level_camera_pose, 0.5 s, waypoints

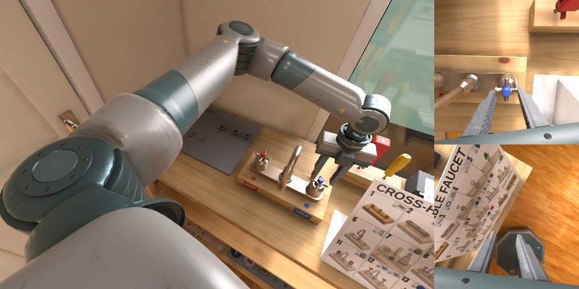R 486 400 -5, 0 100 0, -21 0 -98, 40. L 334 549 348, 0 100 1, 92 1 -39, 44. Base. Head 47 48. Camera 706, 0 75 67, 100 0 0
R621600249500600500479500402040 L584637337500600501592501461044 B500500500 E500500

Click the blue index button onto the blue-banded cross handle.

L579620321500600499592500462070
